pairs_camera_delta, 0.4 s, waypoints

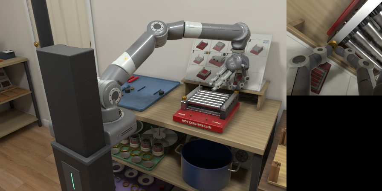R 483 -47 1306, 9 89 44, -99 11 -2, 3, tips 0 -16 176, 30 125 157, 0 11 177, -30 125 157. Base. Camera 620, -5 -92 -39

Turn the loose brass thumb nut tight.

position x=+4 y=+12 z=+2 rotation rx=-0.5 ry=+2.0 rz=+1.3 grip=+17 thumb thumb_x=+0 thumb_y=-17 thumb_z=+2 index index_x=+0 index_y=-1 index_z=+1 middle middle_x=+0 middle_y=+7 middle_z=+0 ring ring_x=+0 ring_y=+0 ring_z=+0 | base forward=+0 left=+0 turn_left=+0.0
